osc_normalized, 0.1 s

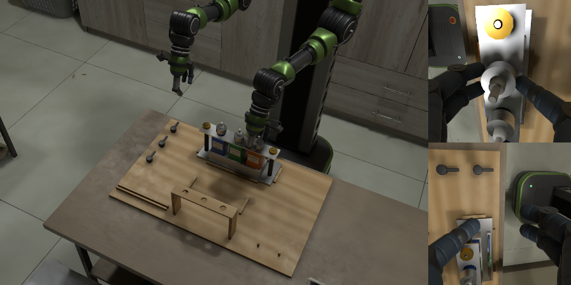R 553 -244 243, -17 -2 -98, -98 -12 17, 42, tips 0 -30 146, 12 30 146, -12 29 147. L 605 68 164, -17 2 -99, 98 -12 -17, 31, tips 0 25 145, 12 -24 147, -12 -22 147. Base. Camera 1619 421 1298, -61 -31 -73, -46 89 1

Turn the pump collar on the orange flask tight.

[0.000, 0.000, 0.000, 0.000, 0.000, 0.000, 0.32, 0.000, 0.000, 0.000, 0.000, 0.000, 0.000, 0.000, 0.000, 0.000, 0.002, 0.001, 0.007, 0.000, 0.000, 0.098, 0.44, 0.000, 0.009, 0.001, 0.000, -0.009, 0.001, 0.000, -0.008, 0.001, 0.000, 0.000, 0.000]
